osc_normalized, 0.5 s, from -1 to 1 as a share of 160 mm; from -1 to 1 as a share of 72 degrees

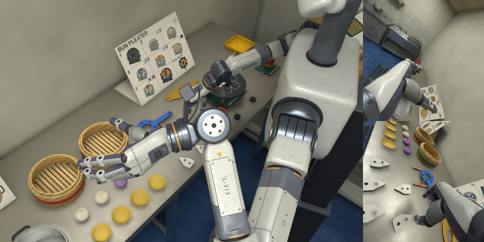R 437 -221 90, 0 -1 -100, 82 58 0, 37, tips 15 11 125, 15 82 126, 6 43 74, -10 40 66, -22 39 59. L 438 474 667, 98 -4 -22, -3 -100 4, 96, tips 15 12 123, 21 -106 124, 4 -106 125, -13 -107 122, -28 -104 102. Base. Camera 158 839 1220, 20 -64 -74, -94 -35 4

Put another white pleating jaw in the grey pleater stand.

[0.064, 0.291, -0.103, -0.073, -0.082, 0.258, 0.24, 0.000, 0.000, 0.000, 0.000, 0.000, 0.000, 0.000, 0.000, 0.000, 0.000, 0.000, 0.000, 0.000, 0.000, 0.000, 0.000, 0.000, 0.000, 0.000, 0.000, 0.000, -1.00, 0.000, 0.000, 0.000, 0.000, 0.000, 0.000, 0.000, 0.000, 0.000, 0.000, 0.000, 0.000, 0.000, 0.000, 0.000, 0.000, 0.000, 0.000]
